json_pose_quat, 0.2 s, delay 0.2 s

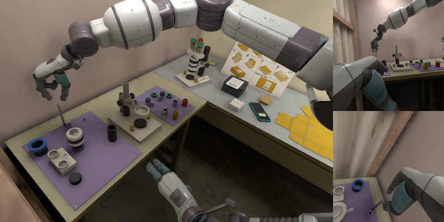R 954 -12 165, 4 2 -100, 87 50 5, 13, tips 22 34 154, 23 82 155, 8 54 93. L 458 18 31, 32 -60 -73, -89 9 -46, 119, tips 21 14 152, 30 -130 154, 6 -130 154. Base. Camera 402 366 636, 22 -72 -65, -91 -39 13
{"right": {"position": [0.954, -0.012, 0.165], "rotation": [0.014, 0.500, 0.866, 0.020], "gripper": 0.013, "thumb": [0.022, 0.034, 0.154], "index": [0.023, 0.082, 0.155], "middle": [0.008, 0.054, 0.093]}, "left": {"position": [0.458, 0.018, 0.031], "rotation": [0.062, 0.572, -0.735, 0.359], "gripper": 0.119, "thumb": [0.021, 0.014, 0.152], "index": [0.030, -0.130, 0.154], "middle": [0.006, -0.130, 0.154]}, "base": [0.000, 0.000, 0.000]}

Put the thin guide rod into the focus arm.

{"right": {"position": [0.956, -0.012, 0.142], "rotation": [0.011, 0.504, 0.863, 0.023], "thumb": [0.022, 0.035, 0.153]}, "left": {"thumb": [0.021, 0.013, 0.152]}}
